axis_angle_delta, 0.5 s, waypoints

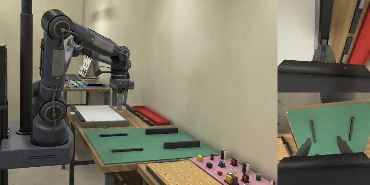R 338 -201 186, 0 0 -100, 1 100 0, 72. L 541 329 104, 0 0 -100, 100 -1 0, 13. Base. Camera -70 -1522 465, 35 92 -15, 94 -35 6

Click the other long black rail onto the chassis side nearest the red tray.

right position: 0.0 0.0 0.0; rotation: -0.27 -0.96 -0.01 0.5
left position: -0.6 0.2 -0.5; rotation: -0.47 0.35 0.81 0.5; gripper: 0.0
base: 0.0 0.0 0.0
